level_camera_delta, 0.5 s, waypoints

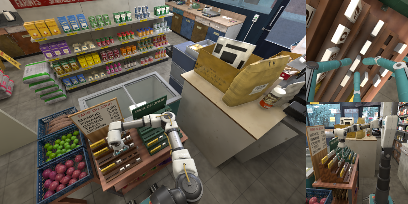R -259 1021 365, -7 99 11, 51 12 -85, 29, tips 0 -20 200, 18 11 200, -18 10 199. Base. Camera 1184, 0 76 65, 100 0 0

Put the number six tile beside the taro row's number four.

R496530498500500501499t500499500i501500500m500501500 B500500500
